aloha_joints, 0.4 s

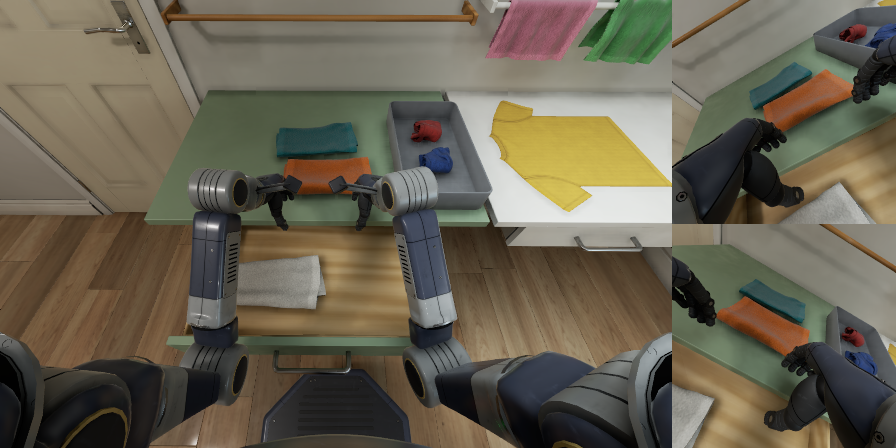R joints -24 22 7 106 -4 -89 19, 501 -53 866, 1 21 -98, 100 0 1, 70, tips 15 4 125, 21 89 125, 4 90 125, -13 90 122, -28 92 108. L joints -5 20 -1 109 6 -90 12, 502 117 867, 1 -21 -98, -100 1 -1, 70, tips 15 -4 125, 21 -90 126, 4 -89 125, -13 -90 122, -27 -92 108. Torso joints 530. Base. Head 0 55. Camera 105 0 1380, 57 0 -82, 0 -100 0
[-0.093, 0.353, -0.020, 1.896, 0.112, -1.567, 0.215, 0.73, 0.015, -0.004, 0.125, 0.021, -0.090, 0.126, 0.004, -0.089, 0.125, -0.013, -0.090, 0.122, -0.027, -0.092, 0.108, -0.416, 0.390, 0.119, 1.845, -0.061, -1.545, 0.335, 0.73, 0.015, 0.004, 0.125, 0.021, 0.089, 0.125, 0.004, 0.090, 0.125, -0.013, 0.090, 0.122, -0.028, 0.092, 0.108, 0.530, 0.000, 0.000, 0.000, 0.000, 0.961]

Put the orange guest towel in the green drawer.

[-0.085, 0.483, -0.013, 1.717, 0.117, -1.532, 0.206, 0.76, 0.015, -0.003, 0.125, 0.021, -0.091, 0.126, 0.004, -0.091, 0.125, -0.013, -0.092, 0.122, -0.027, -0.093, 0.108, -0.377, 0.521, 0.128, 1.667, -0.048, -1.514, 0.298, 0.77, 0.015, 0.003, 0.124, 0.021, 0.091, 0.125, 0.004, 0.091, 0.125, -0.013, 0.091, 0.122, -0.027, 0.093, 0.108, 0.530, 0.000, 0.000, 0.000, 0.000, 0.961]
